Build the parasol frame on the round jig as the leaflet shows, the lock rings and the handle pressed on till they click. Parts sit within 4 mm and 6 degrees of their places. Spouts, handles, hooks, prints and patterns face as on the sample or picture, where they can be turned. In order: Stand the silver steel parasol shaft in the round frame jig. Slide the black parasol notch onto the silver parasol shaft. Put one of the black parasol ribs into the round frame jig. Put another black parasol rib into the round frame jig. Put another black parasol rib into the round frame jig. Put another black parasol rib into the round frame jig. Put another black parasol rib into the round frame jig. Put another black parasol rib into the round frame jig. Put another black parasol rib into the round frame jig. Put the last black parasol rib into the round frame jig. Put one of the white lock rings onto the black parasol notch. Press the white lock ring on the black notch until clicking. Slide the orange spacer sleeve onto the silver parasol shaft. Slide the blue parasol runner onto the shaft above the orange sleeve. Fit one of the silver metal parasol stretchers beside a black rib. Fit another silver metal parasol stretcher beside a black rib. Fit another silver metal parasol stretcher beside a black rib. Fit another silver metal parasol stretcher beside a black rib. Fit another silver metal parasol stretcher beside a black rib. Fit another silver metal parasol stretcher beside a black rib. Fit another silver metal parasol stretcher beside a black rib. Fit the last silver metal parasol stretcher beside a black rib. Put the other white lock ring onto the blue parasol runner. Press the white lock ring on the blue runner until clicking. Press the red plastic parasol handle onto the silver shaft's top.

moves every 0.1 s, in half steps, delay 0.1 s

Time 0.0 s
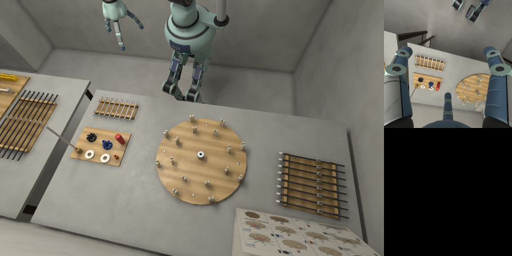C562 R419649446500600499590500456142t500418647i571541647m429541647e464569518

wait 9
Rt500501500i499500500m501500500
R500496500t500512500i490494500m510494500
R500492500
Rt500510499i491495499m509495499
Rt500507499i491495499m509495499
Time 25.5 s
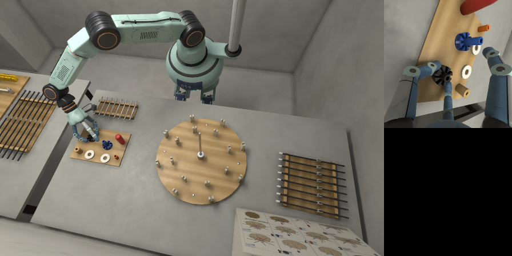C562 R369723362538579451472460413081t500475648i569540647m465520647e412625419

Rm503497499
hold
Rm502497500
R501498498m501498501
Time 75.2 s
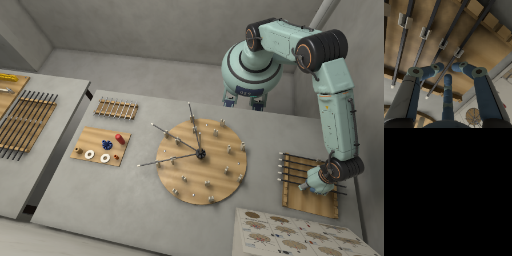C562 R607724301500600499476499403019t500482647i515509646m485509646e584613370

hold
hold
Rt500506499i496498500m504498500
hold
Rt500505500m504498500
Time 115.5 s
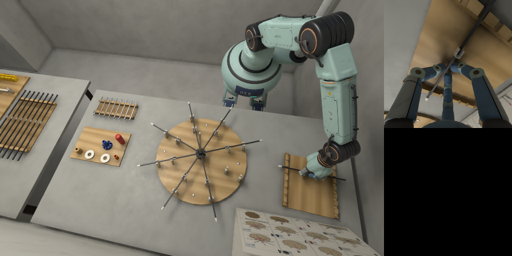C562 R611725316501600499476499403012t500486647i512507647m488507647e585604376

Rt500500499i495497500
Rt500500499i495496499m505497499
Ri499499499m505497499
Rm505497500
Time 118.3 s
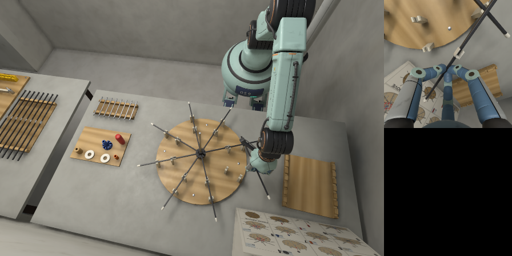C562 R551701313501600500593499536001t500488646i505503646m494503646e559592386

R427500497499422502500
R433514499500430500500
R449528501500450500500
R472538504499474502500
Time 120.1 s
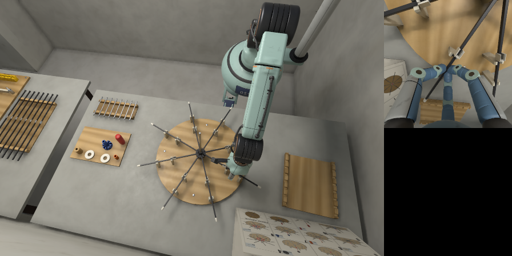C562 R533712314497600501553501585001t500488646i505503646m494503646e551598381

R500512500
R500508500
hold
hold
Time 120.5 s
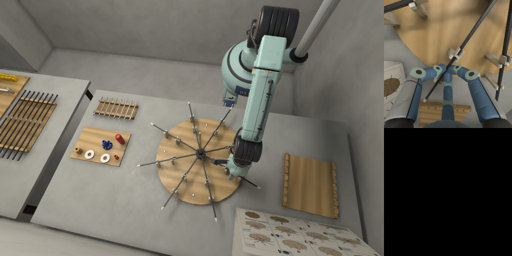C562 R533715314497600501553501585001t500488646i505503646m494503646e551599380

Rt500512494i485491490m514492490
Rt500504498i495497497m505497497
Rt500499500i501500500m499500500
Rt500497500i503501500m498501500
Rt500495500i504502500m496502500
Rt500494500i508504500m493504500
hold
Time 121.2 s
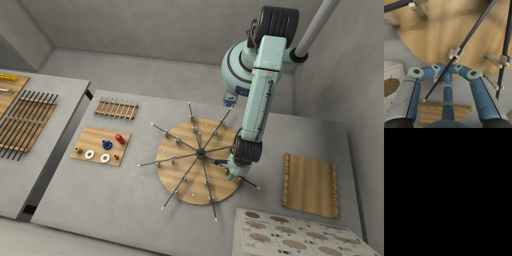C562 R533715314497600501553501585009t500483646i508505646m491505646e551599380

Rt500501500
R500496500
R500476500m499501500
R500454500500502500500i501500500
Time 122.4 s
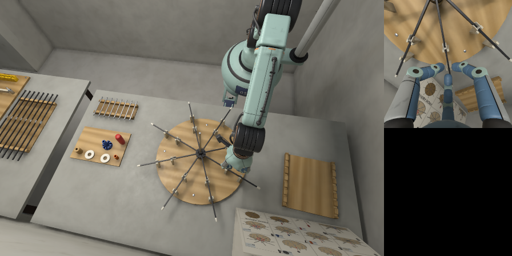C562 R531696315498600501598502522018t500483646i515509646m485509646e552592387

R485480504500584500500
R483482502498584499500
R480482503497584500500
R478482503499584502500
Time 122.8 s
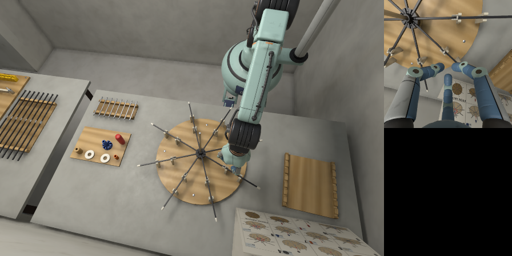C562 R528692315498600501594502467018t500483646i515509646m485509646e551590389

R472482504499584502500
R469484504497582500500
R468486506497584500500
R465488506500584500500
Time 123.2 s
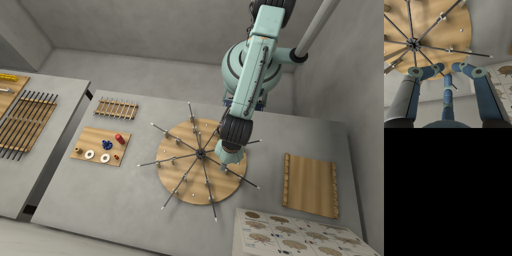C562 R522688316499600500557501418018t500483646i515509646m485509646e549590390

R462488507500584500500
R460490507499584502500
R458492509497582500500
R457494510497582500500
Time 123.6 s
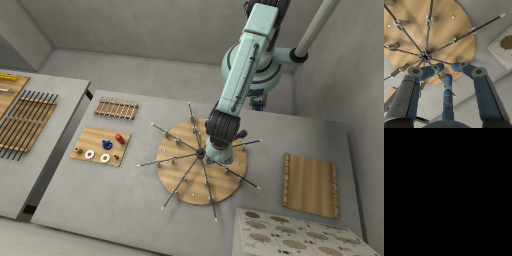C562 R513686318499600500489500401018t500483646i515509646m485509646e546590391

R457494510500584500500
R456496512500584500500
R455498513500584500500
R456500515500584500500
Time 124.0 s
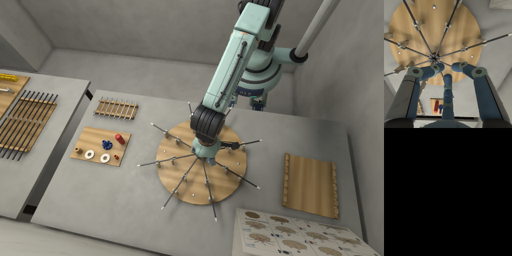C562 R503684321500600500432500426018t500483646i515509646m485509646e542591392

R455500516499584502500
R457502517499582502500
R457502520500584500500
R459504521500582500500
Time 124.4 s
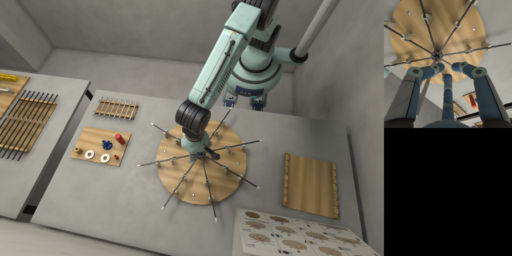C562 R494685324500600500402500481018t500483646i515509646m485509646e538591393

R460508523499582502500
R462510524500584503500
R465510526500584500500
R468510529500582500500
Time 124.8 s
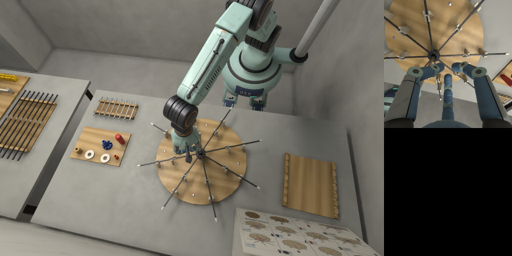C562 R485686329500600500409500542018t500483646i515509646m485509646e535592394

R472512534500584500500
R476514535500584500500
R479516537500584500500
R484518538502584501500
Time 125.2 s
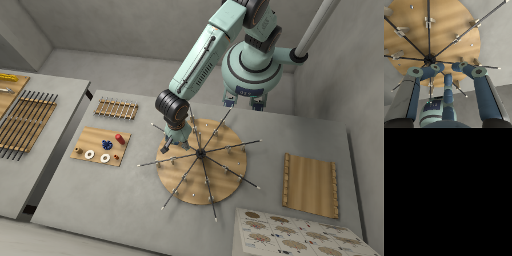C562 R479689337500600499452501588018t500483646i515509646m485509646e532592396

R487518540502584501500
R489520542500582500500
R492520544500582500500
R495520544502578501500
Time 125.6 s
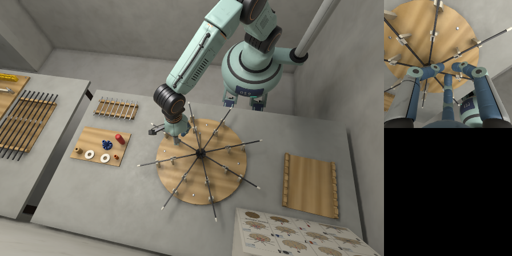C562 R477693344500600499505501600018t500483646i515509646m485509646e531590399

R498518536502564501500
R499512524500546500500
R499506512500524500500
hold
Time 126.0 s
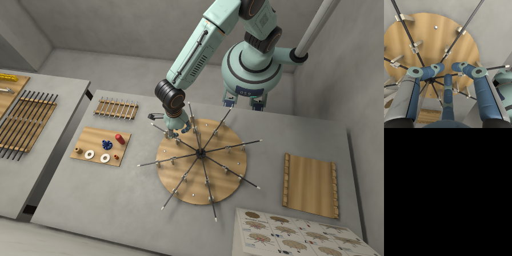C562 R476697353500600499553501585018t500483646i515509646m485509646e531588402

hold
hold
R500500500500500500500t500496502i503502502m497502502
Rt500481505i516510505m483509505
Rt500461505i536521505m464521505
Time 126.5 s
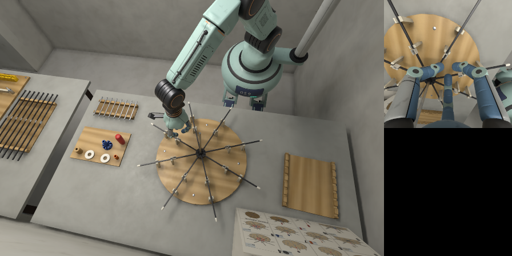C562 R476697353500600500554500584023t500480648i517510647m484510647e531588402

Rt500446500i547527500m452527500
Rt500457496i541523495m459523495
Rt500473494
hold
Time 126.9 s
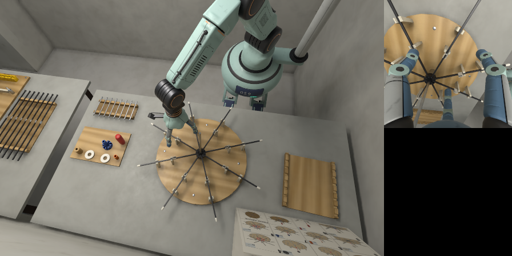C562 R476697353500600500553500584134t500425649i565537649m435537649e531588402

hold
hold
hold
hold
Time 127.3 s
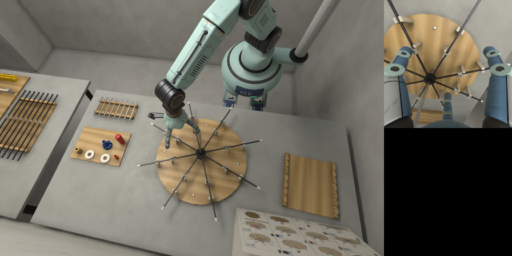C562 R476697353500600500553500584142t500418646i571540647m429540647e531588402

R500496500t500513500i490494500m510494500
R500492500
Rt500511500i491495500m510495500
R500498500t500507499i491495499m509495499
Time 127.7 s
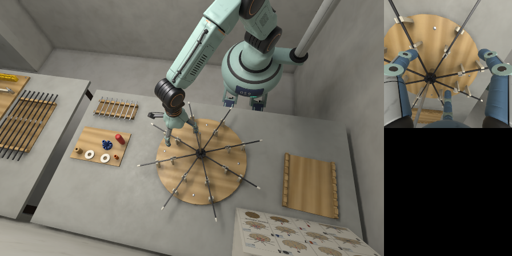C562 R476696353500600500553500585125t500430647i561535647m439535647e531588402

Rt500505500i491495500m510495500
Rt500505500i490495500m510495500
Rt500506500i490494500m510494500
Rt500507500i490495500m510494500
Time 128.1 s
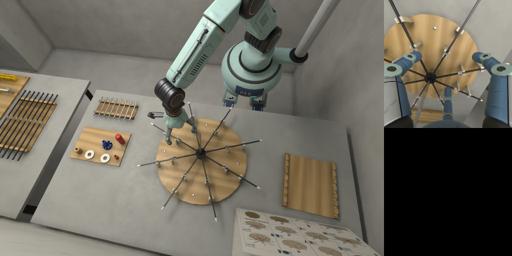C562 R476696353500600500553500585105t500436647i551529647m450529647e531588402

Rt500508500i490494500m510494500
Rt500508500i490494497m510494496
Rt500509500i490494493m510494492
Rt500509500i490494489m509495491
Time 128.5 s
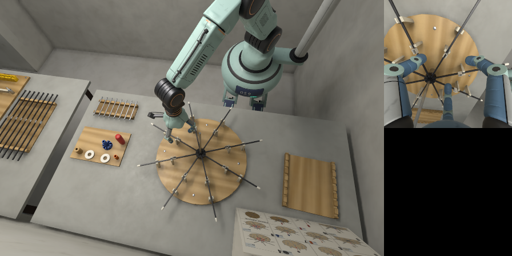C562 R476696353500600500553500585078t500446647i538522645m462522645e531588402

Rt500509499i495497494 B500498500
Rt500512493i496498495m504498495 B500495500
Rt500512490i498499497 B500491500
Rt500506494 B500487500
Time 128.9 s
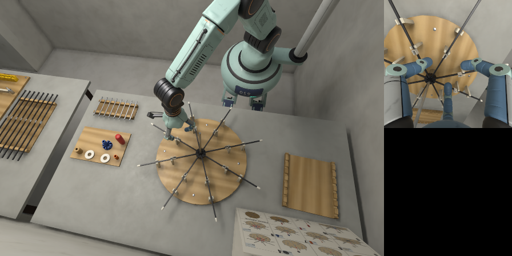C562 R475696353500600500553500585057t500460643i530517636m470517636e530588402

Rt500503495m500500499 B500484500
Rt500502497 B500482500
Rt500502500i496498498m503498498 B500479500
Rt500498502i500500499m500500499 B500476500
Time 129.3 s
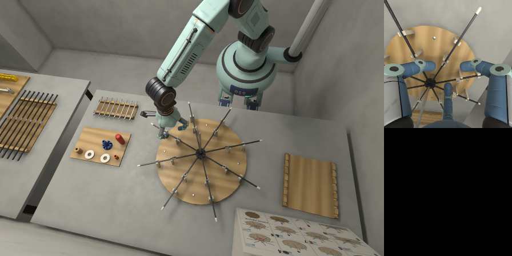C562 R468696354500600500553500585051t500466636i529517634m471517634e524588403

Rt500501498i501500500m499500500 B500474500
Rt500501497i502501501 B500471500
B500469500
B500467500
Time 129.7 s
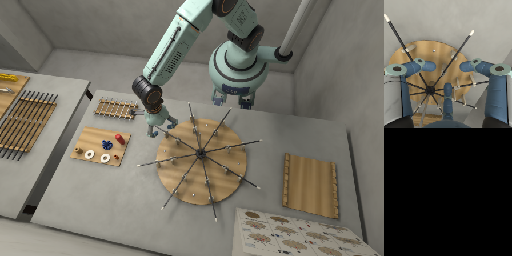C562 R458696356500600500553500585051t500466635i529516634m471516634e513588406

B500465500
B500464500
B501463500
B501462500
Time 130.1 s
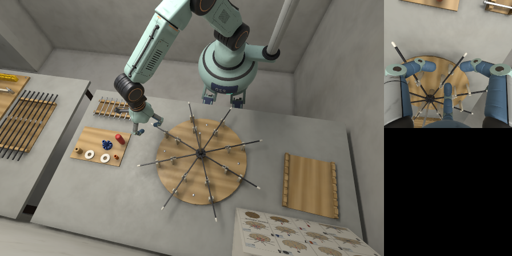C562 R443696359500600500553500585051t500467634i529517634m471516634e498588408

B500461500
B500461500
B500461500
B500461500
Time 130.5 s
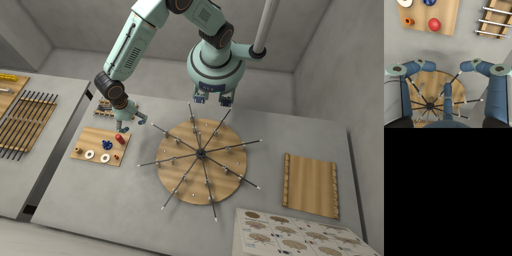C562 R424696362500600500553500585051t500467634i529517634m471516634e481588411

B500461500
B500462501
B500463501
B500465500
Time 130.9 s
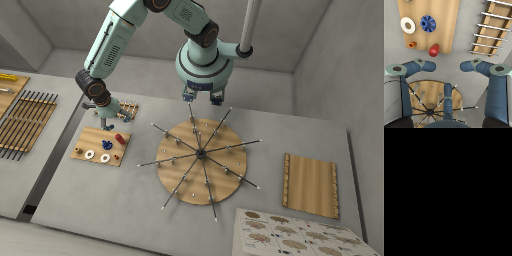C562 R408696365500600500553500585051t500467634i529517634m471516634e465588415

B500466499
B500468500
B500470500
B500472500
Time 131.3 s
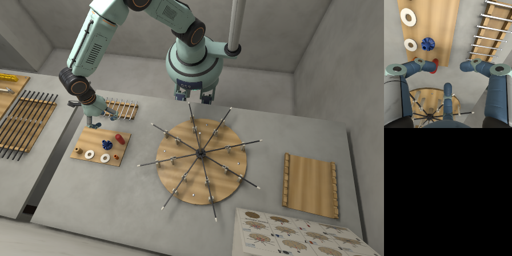C562 R393696368500600500553500585051t500467634i529517634m471516634e450588417

B500475500
B500478500
B500480500
B500483500
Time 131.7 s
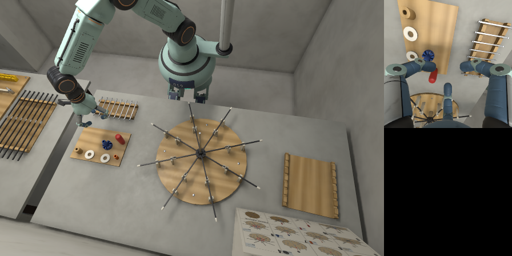C562 R383696370500600500553500585051t500467634i529517634m471516634e439588419

B500486500
B500490500
B500493500
hold
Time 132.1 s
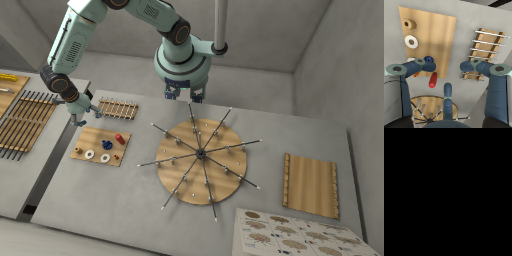C562 R377696371500600500553500585051t500467634i529517634m471516634e433588421

hold
hold
hold
hold
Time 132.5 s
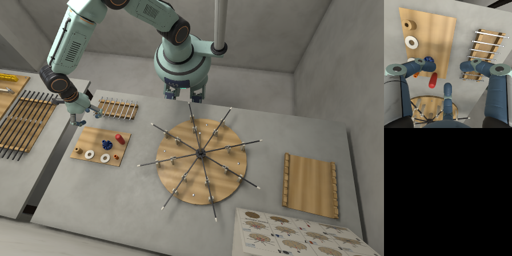C562 R377696371500600500553500585051t500467634i529517634m471516634e432588421

R498504496500482500500
R497506488500462500500
R494510481500442500500
R494514478500426500500
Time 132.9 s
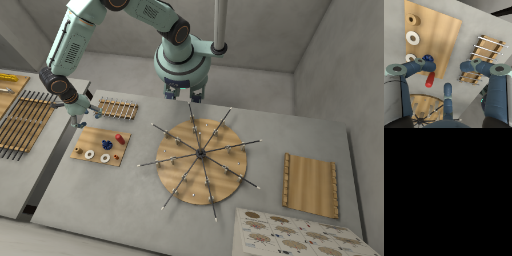C562 R377696370500600500541500591051t500467634i529517634m471516634e432589420

R492516477500418500500
R494514475500416500500
R494514475498418499500
R494514475498416499500
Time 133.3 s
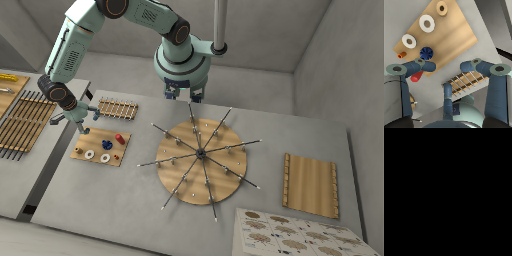C562 R375700364500600500476500597051t500467634i529517634m471516634e429593416

R492516477500414500500
R492516477500416500500
R494516475500416500500
R492514474498416499500
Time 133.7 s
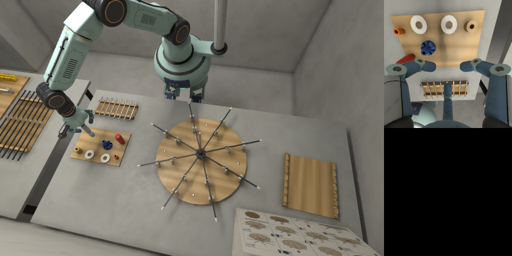C562 R374703359500600500423500564051t500467634i529517634m471516634e427597413

R492514474498414499500
R492514477500416500500
R492516477500416500500
R494516475500414500500
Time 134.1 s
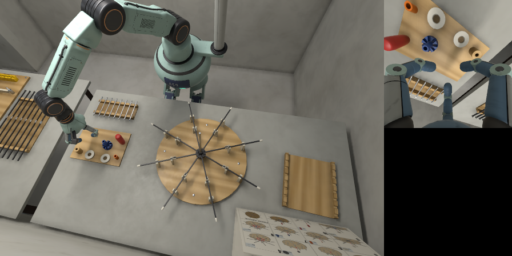C562 R372706354500600500400500506051t500467634i529517634m471516634e424602409

R494516475497416500500
R494514475497418500500
R494514475500416500500
R492514474500416500500
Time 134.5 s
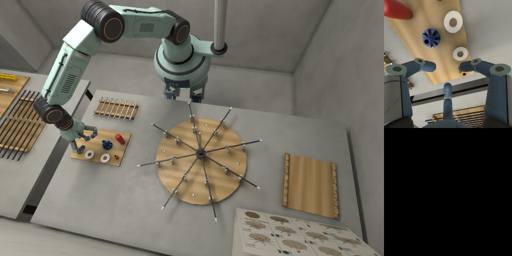C562 R370709348500600499417500445051t500467634i529517634m471516634e423607406

R491516476500416500500
R492520477500418500500
R494530478500424500500
R496540479500434500500
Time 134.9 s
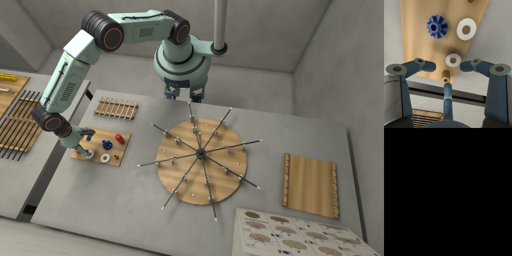C562 R369714343500600500464500407051t500467634i529517634m471516634e420613403

R497544488500458500500
R498540496500484500500
R500526500
hold
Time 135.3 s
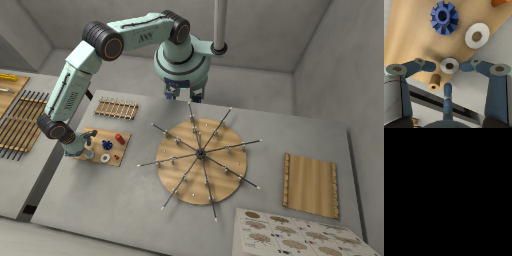C562 R368722341500600500490500401051t500467634i529517634m471516634e418620399

hold
R500500500
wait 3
R501506498497500500500
R500512497
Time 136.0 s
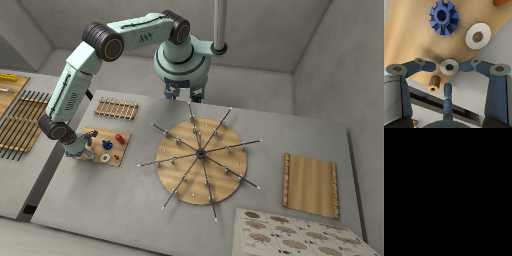C562 R368723340500600500489500401051t500467634i529517634m471516634e418621399

R500520497497498500500
R501526496
R501522498
R500514500
